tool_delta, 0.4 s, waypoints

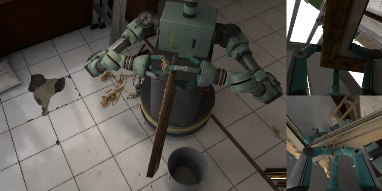R 96 759 678, 96 1 -27, 26 20 94, 0, tips 0 -9 133, 5 4 134, -5 4 133. L 104 683 626, -97 -1 26, -12 91 -40, 76, tips 0 51 146, 35 -22 146, -43 -16 146. Camera 1713, -1 81 59, 100 1 0

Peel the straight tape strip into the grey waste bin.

R538528488500500498524t500522481i473484468m525484471 L496486496501500505485t500461489i459526477m550520476
